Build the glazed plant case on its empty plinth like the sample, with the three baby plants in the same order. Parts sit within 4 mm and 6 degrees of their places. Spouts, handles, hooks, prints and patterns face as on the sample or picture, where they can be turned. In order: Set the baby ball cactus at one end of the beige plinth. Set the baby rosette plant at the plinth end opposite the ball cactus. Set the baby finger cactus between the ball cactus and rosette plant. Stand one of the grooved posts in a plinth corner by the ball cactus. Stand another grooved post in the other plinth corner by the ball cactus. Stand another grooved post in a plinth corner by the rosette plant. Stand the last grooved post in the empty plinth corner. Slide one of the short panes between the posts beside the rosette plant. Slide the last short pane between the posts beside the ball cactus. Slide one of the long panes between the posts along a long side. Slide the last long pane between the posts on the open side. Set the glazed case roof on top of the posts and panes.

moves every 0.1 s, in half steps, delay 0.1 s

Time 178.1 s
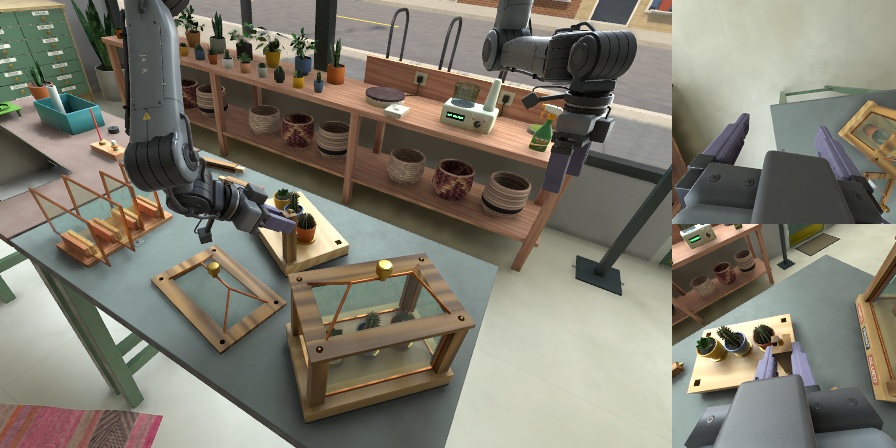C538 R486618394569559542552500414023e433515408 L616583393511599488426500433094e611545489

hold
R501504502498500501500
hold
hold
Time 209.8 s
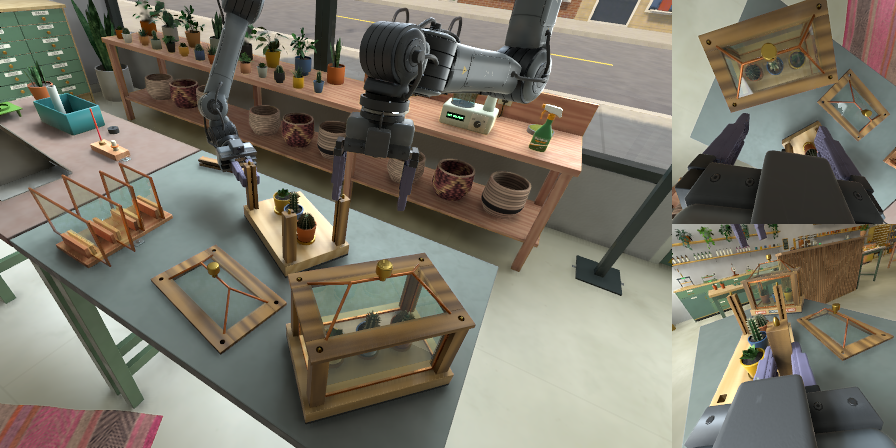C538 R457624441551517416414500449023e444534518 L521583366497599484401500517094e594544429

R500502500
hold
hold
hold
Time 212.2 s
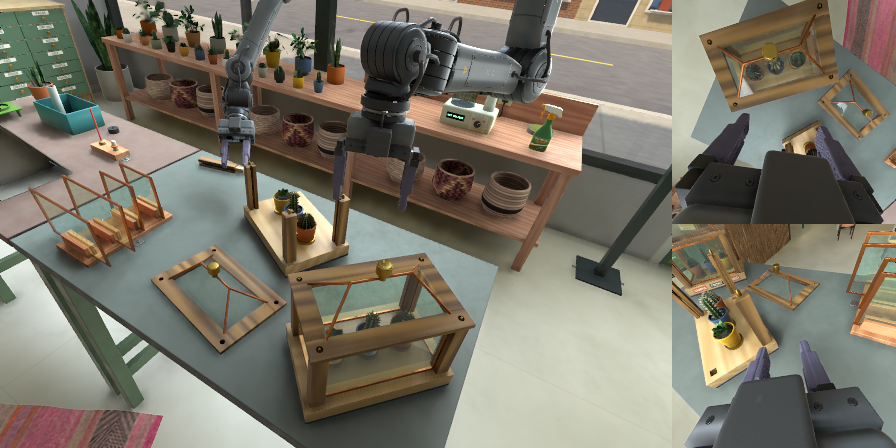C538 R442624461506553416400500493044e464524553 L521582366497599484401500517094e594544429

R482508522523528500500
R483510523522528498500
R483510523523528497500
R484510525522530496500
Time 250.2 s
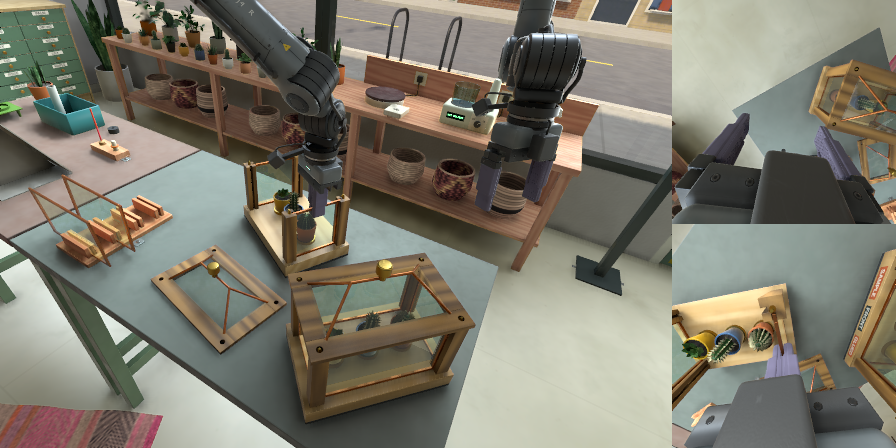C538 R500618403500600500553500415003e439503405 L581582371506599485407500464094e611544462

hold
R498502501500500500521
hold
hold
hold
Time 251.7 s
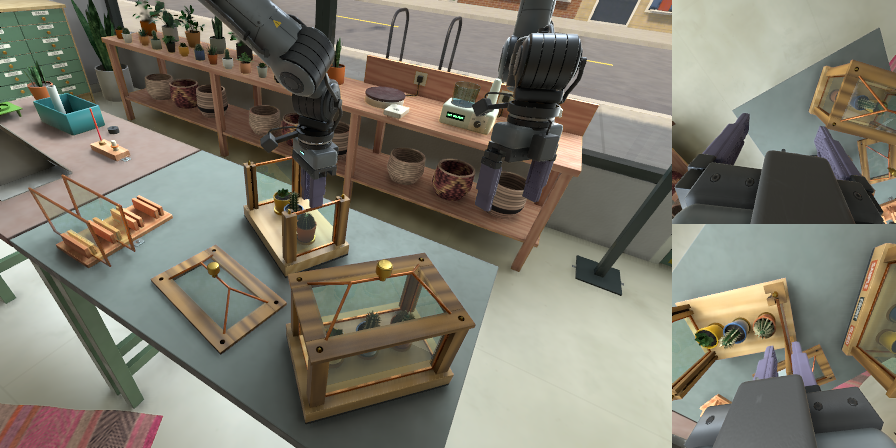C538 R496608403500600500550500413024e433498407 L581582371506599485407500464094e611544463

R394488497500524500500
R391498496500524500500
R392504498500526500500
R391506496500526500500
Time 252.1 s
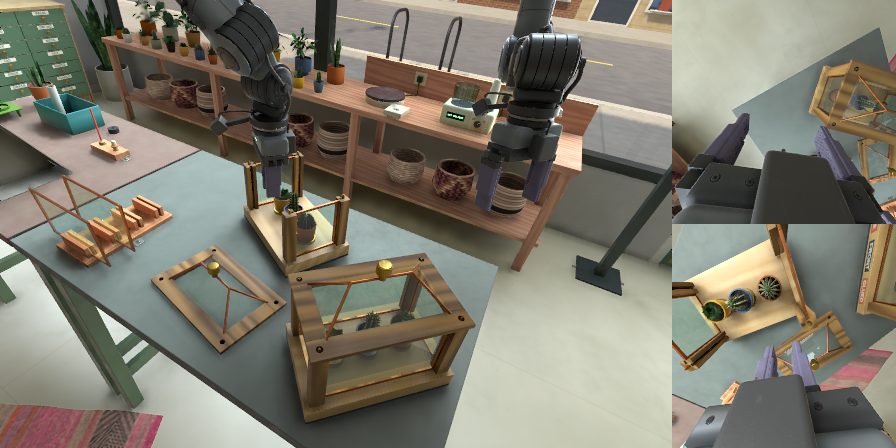C538 R473605402500600500534500406024e416489418 L581582372506599485407500464094e611544463

R389506495500524500500
R389504495500524500500e461466551
R391504496500526500500
R392504495500526500500
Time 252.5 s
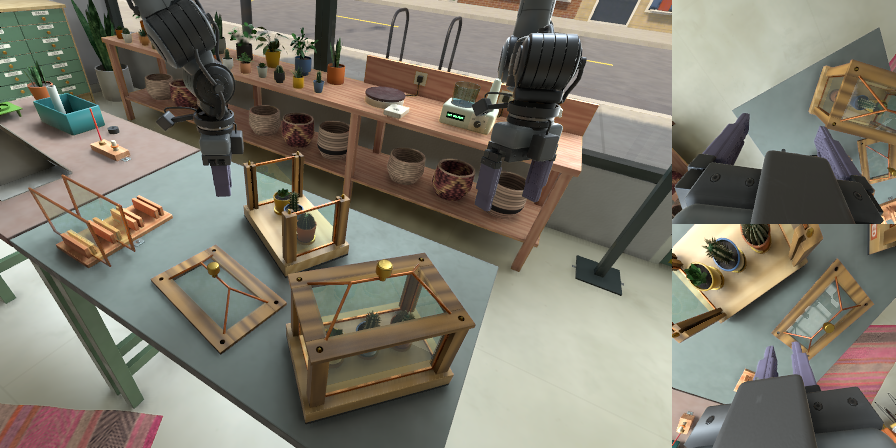C538 R449606402500600500515500401024e405482431 L581582372506599485407500464094e611544463

R392506498500526500500
R391506496500524500500
R389506495500524500500
R392508495498526501500
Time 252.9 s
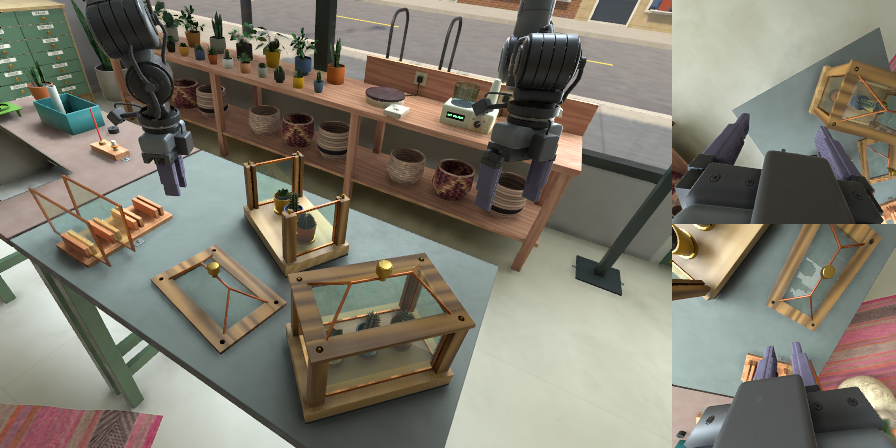C538 R425607401500600500495500400024e400478440 L581582372506599485407500464094e611544463

R392508495498526501500
R392508495500524500500
R391510496500524500500e503506490
R392512495501526502500
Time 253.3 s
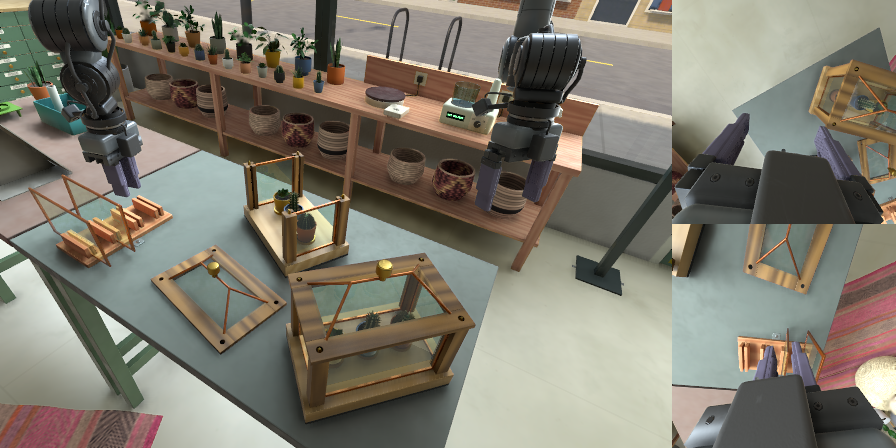C538 R401609400500600500476500403024e399478444 L581582372506599485407500464094e611544463

R392512495501526502500
R396516497500524500500
R411518496498520501500
R432518497498516501500
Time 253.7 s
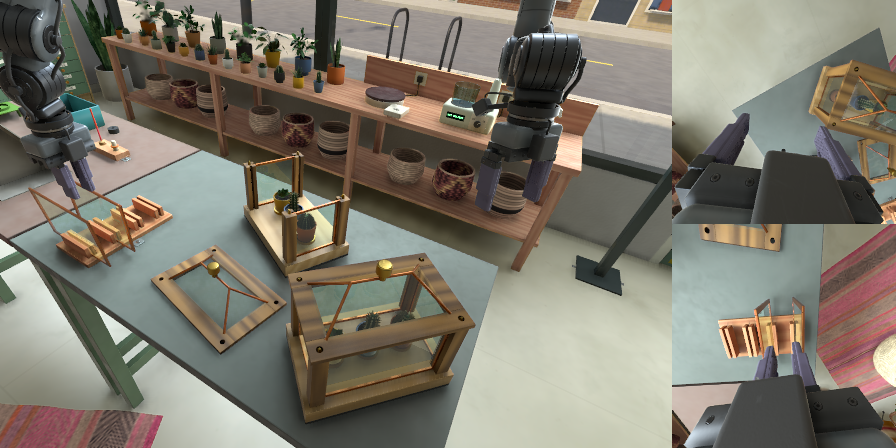C538 R377612400500600500458500409024e402482439 L581582372506599485407500464094e611545462

R456514499500510500500
R473510498501506502500
R486506498
hold
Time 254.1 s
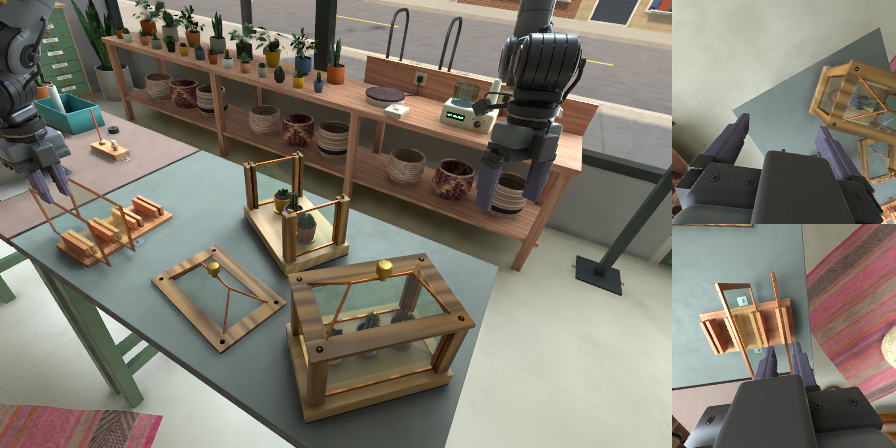C538 R366615399500600500450500413024e406490435 L581582372506599485407500464094e611545462

hold
hold
hold
R501510502
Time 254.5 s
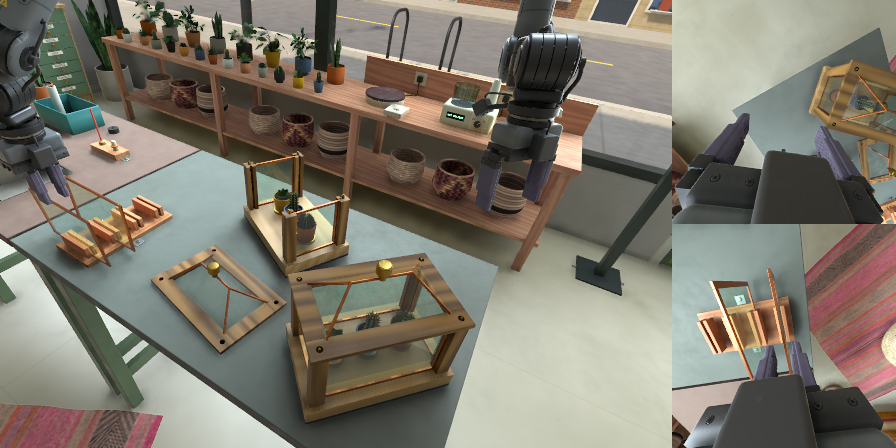C538 R366615399500600500450500413024e406490435 L581582371506599485407500464094e611545462

R501522504499500498500
R504534505
R501538502498502501476
R502530499
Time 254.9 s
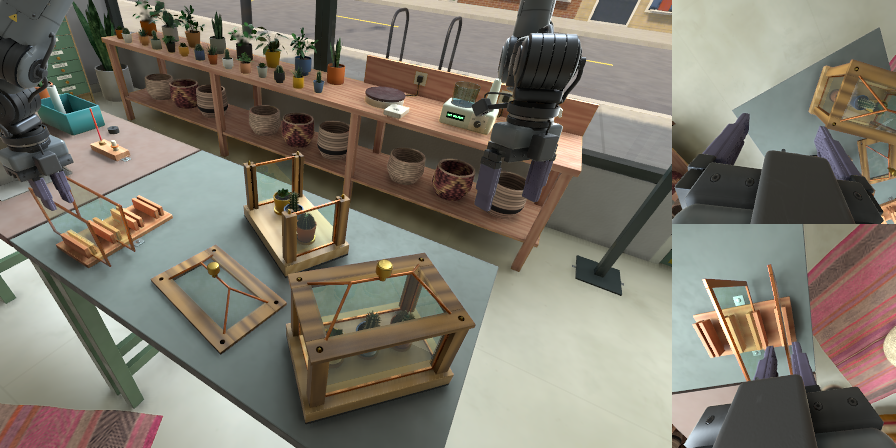C538 R366620400500600500450500413024e409495434 L581582372506599485407500464094e611545462

R502518499500500500500
R499508498
hold
hold
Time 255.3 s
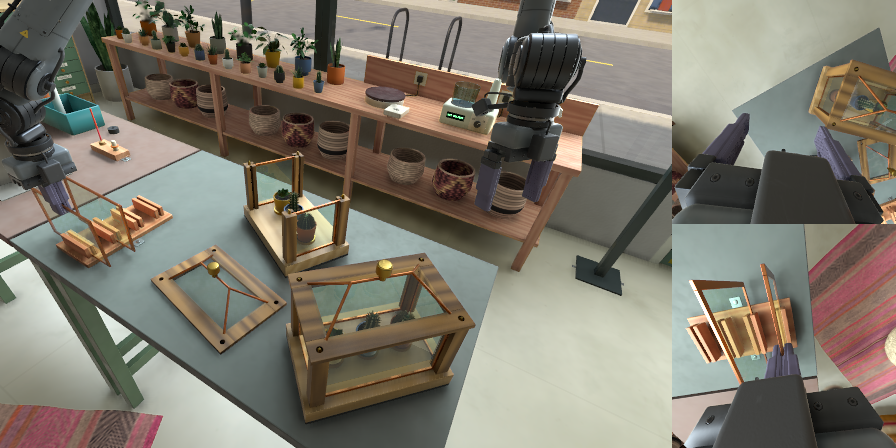C538 R366624400500600500449500414003e413500432 L581582371506599485407500464094e611545462

R500486500
R500466500
R498442501
R507424502
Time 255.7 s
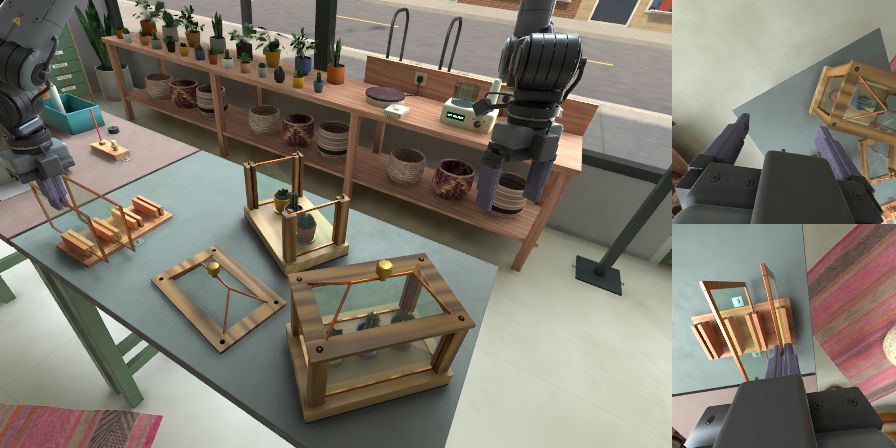C538 R366619400500600500450500414003e409496434 L581582372506599485407500464094e611545462

R523412507500502500500
R540406512500504500500
R551406514500506497500
R558414516500506497500
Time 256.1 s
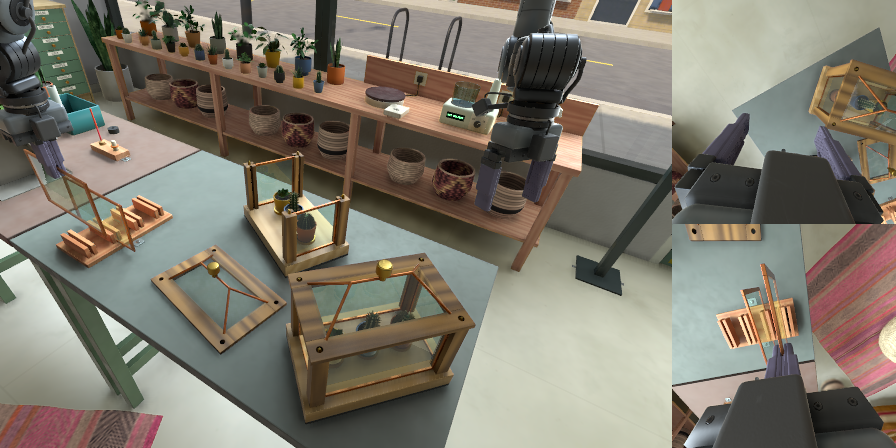C538 R372599402499600499448499415003e398477445 L581582372506599485407500464094e611545462

R572432520502508499500
R588452525502510499500
R599472527500510497500
R602484527499510498500
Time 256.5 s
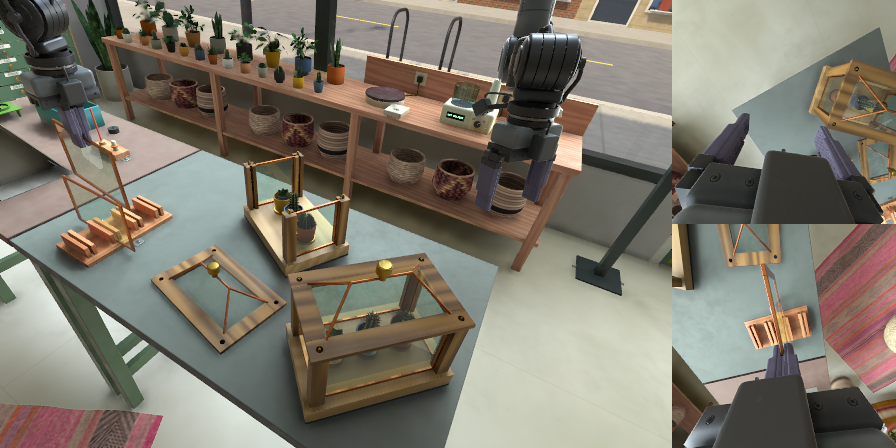C538 R389586406499600500442499418003e395466460 L581582372506599485407500464094e611545462

R603490529500510500500
R603490529502510499500
R603490529500512497500
R602488530500512500500
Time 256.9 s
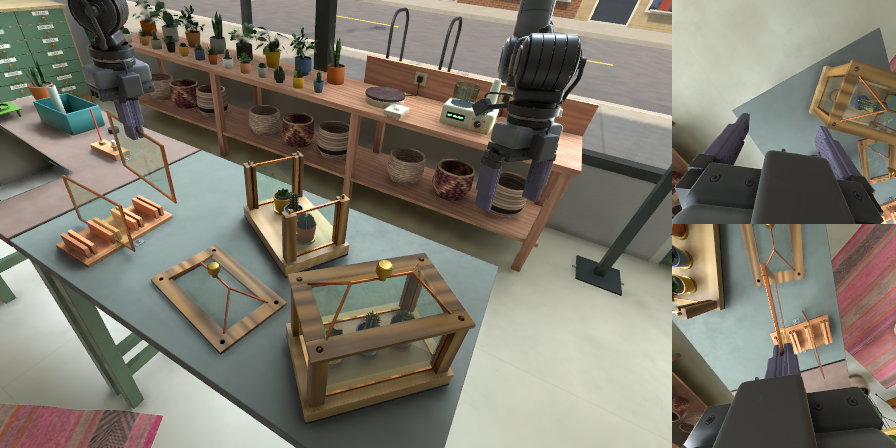C538 R412583412500600499436499423003e394463464 L581582371506599485407500464094e611545462

R603488529500510500500
R604490526500510497500
R602490527502510499500
R602488530500510500500
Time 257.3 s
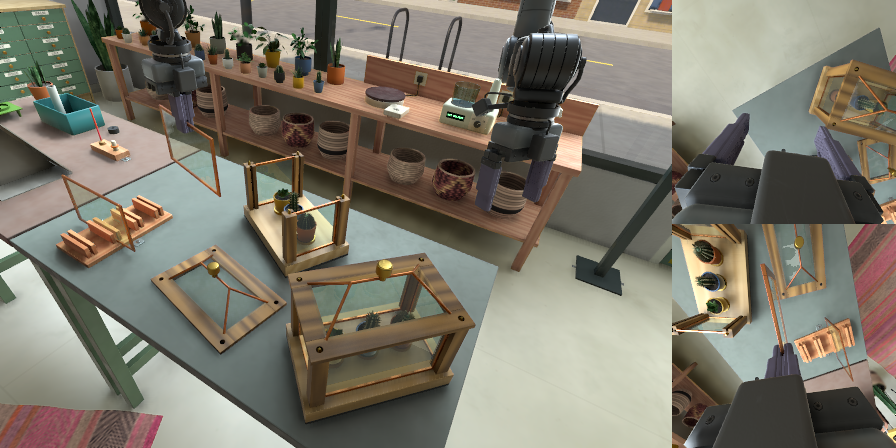C538 R432581418500600499430499428003e394465462 L581582371506599485407500464094e611545462

R603488529500512500500e506522445
R603490529502512499500
R600490524500510500500
R602494530502510499500
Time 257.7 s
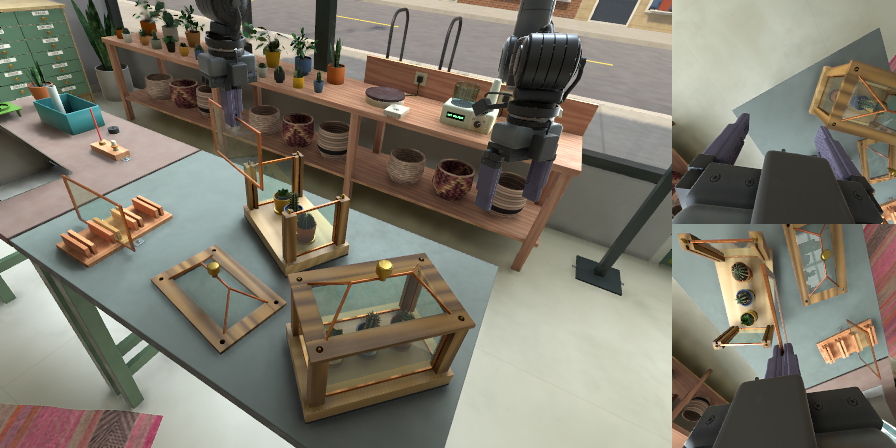C538 R457578424500600499424499435003e396470450 L581582371506599485407500464094e611544462

R603500529502512499500
R603506529500512500500e574564380
R603508529500512500500e596566375
R601510526502510499500e614564386
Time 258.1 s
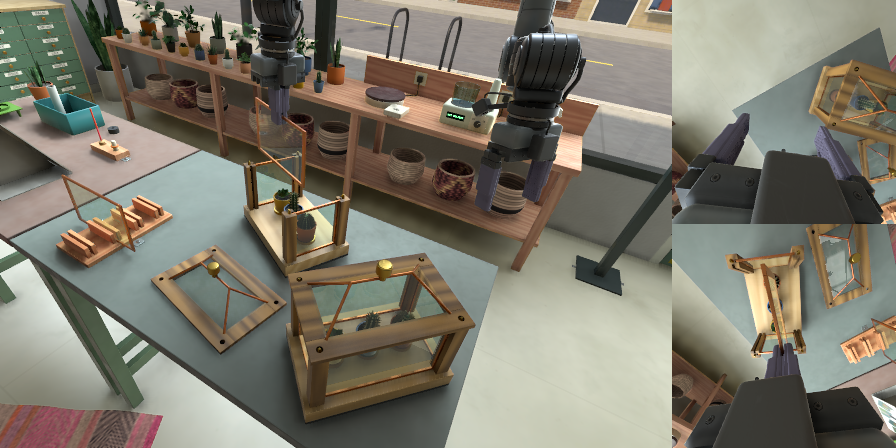C538 R480578431500600499419499442003e407483427 L581582371506599485407500464094e611544462

R587512524502510499500e615546401
R568510518500508500500e606520418
R543506513500506500500e577504443
R526504508e548500468
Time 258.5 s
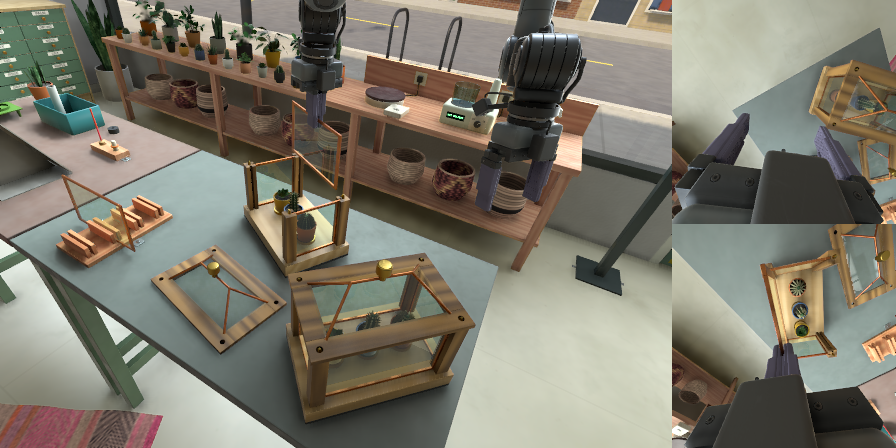C538 R497581435500600499415500447003e431493405 L581582371506599485407500464094e611544462

R511502504e522498486
Re505498496
hold
hold
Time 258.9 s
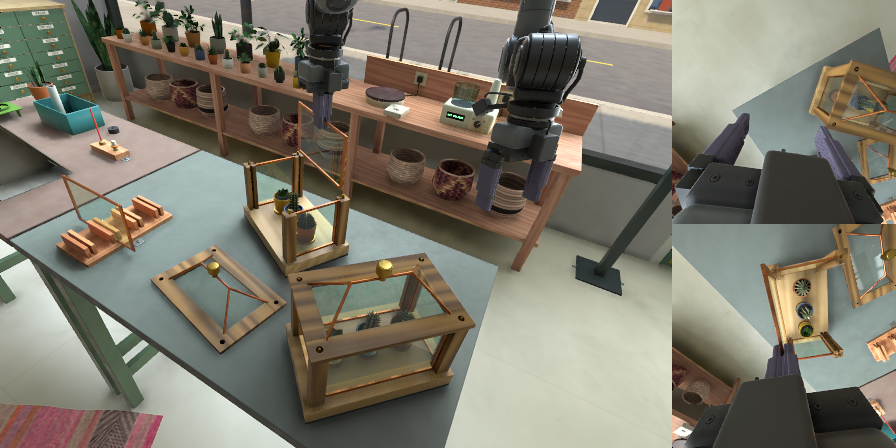C538 R500581436500600500415500448003e438493400 L581582371506599485407500464094e611544462

hold
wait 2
R502506499
R502512499
R500512500497500500500
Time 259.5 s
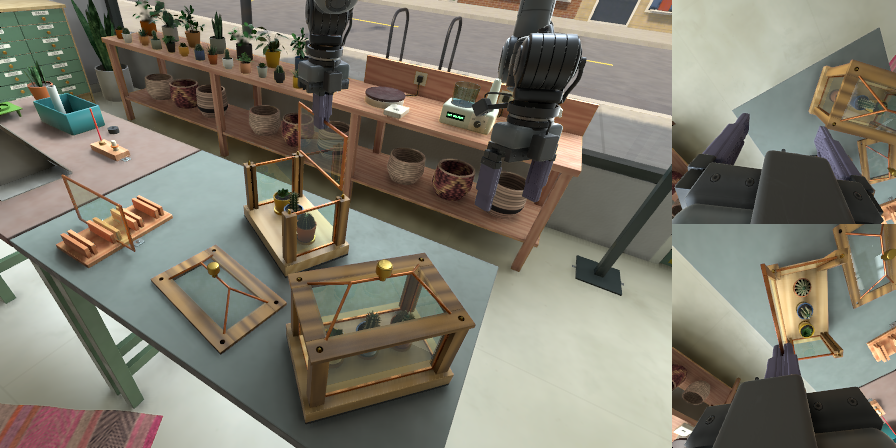C538 R500582436500600500415500448003e438493400 L581582371506599485407500464094e611545462

R499512498
R499512498500500500500
R500510500
R500508500
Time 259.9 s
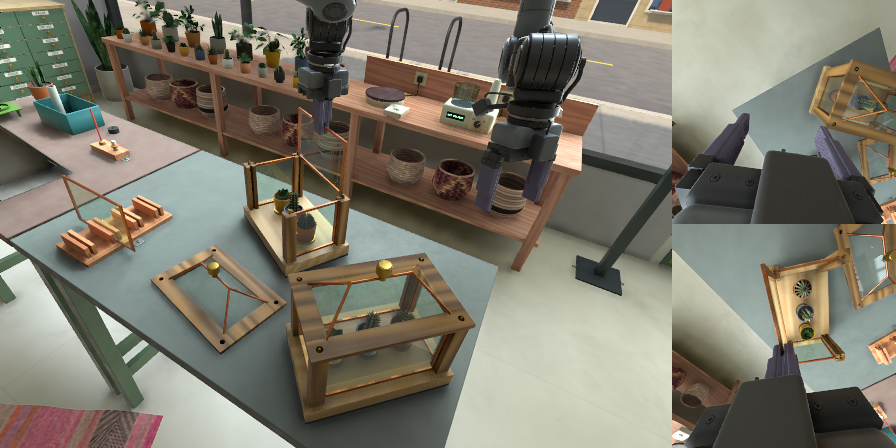C538 R500585435500600499415500448003e437494402 L581582372506599485407500464094e611545462

R500508500
R500510500
R500512500
hold
